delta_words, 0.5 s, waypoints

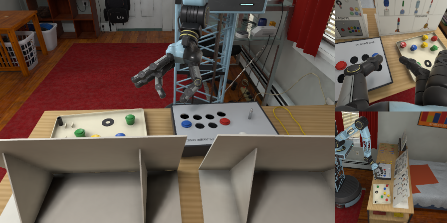R 19 404 645, -26 66 -70, -96 -11 25, 43, tips 0 -34 176, 30 122 159, 0 32 178, -30 125 157. Camera 537, 0 59 81, 100 0 0

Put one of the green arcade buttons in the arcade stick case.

R left 113 down 43 away 18 tipaway 1 cw 11 tipright 2 open 1t500499500i500503498m500500500r500500500
